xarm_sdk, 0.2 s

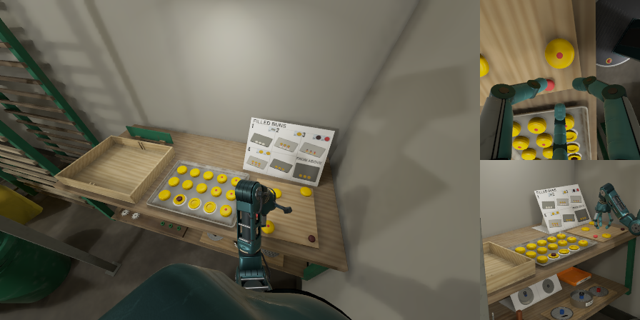R 352 230 889, 0 1 -100, -99 15 0, 44, tips 0 -30 152, 26 15 152, -27 15 152. Base. Head 47 45. Camera 85 60 1518, 48 52 -71, 74 -68 0
arm.set_servo_cartesian([352.4, 230.0, 889.2, 179.8, 0.5, -98.8])
arm.set_gripper_position(254)
arm.move_thumb(0.0, -30.5, 152.1)
arm.move_index(26.0, 15.0, 152.4)
arm.move_middle(-26.5, 15.3, 152.0)
base.move(0.0, 0.0, 0.0)
head.move(47.4, 45.1)

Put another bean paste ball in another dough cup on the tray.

arm.set_servo_cartesian([378.5, 182.9, 889.2, 180.0, -0.1, -105.3])
arm.set_gripper_position(257)
arm.move_index(26.4, 15.0, 152.2)
arm.move_middle(-26.9, 15.7, 152.0)
base.move(0.1, 0.0, 0.0)
